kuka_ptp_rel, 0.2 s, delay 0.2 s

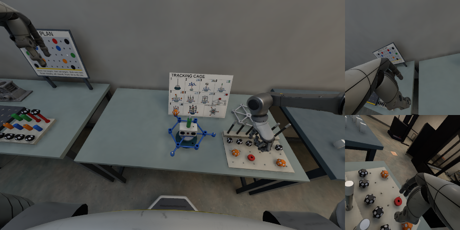R joints 67 72 -96 89 -84 92 5, 450 -439 893, 0 0 -100, -91 -41 0, 52, tips 13 17 134, 26 85 135, 7 85 135, -10 43 71. L joints 89 104 -60 134 85 -91 81, 503 417 1312, 0 0 -100, -87 -49 0, 35, tips 13 -16 134, 16 -87 136, 7 -47 80, -11 -43 71. Torso joints 791. Base. Camera 132 2 1485, 64 2 -77, 3 -100 0

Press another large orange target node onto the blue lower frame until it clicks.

R: PTP_REL {A1 -3.50, A2 3.57, A3 0.36, A4 -3.42, A5 3.34, A6 -2.00, A7 -0.96}
R: GRIP(52.3)
L: GRIP(34.9)
